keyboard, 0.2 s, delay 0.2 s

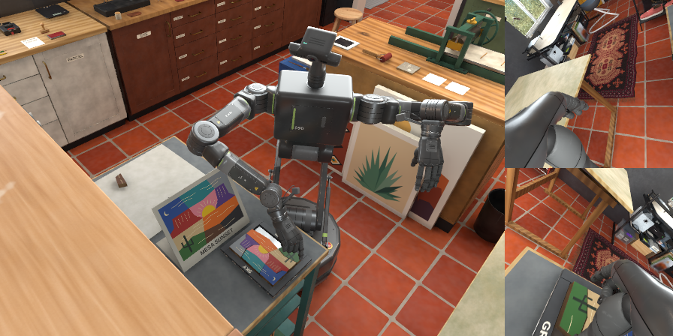R 152 1126 793, 0 100 0, 62 0 -79, 67, tips 15 -9 124, 15 102 125, 6 44 74, -10 40 66, -22 39 59. L 564 872 907, 0 100 1, 14 -1 99, 96, tips 15 12 123, 21 -106 124, 4 -106 125, -13 -107 122, -28 -104 102. Base. Camera 1913, 1 68 73, 100 -1 0

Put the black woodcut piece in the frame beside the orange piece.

R> a30 r45 w17 q3 x1
